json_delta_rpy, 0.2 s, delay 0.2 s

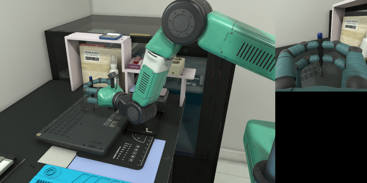R 286 698 908, 46 89 0, 89 -46 0, 5, tips 18 -11 130, 18 10 130, -18 10 129, -18 -11 130. Camera -444 314 1280, 87 24 -44, 27 -96 0

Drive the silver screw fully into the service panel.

{"arm": {"position": {"x": 0.6, "y": -0.6, "z": 0.0}, "rotation": {"roll": 0.0, "pitch": 0.2, "yaw": -7.8}, "grip": 0.00}}
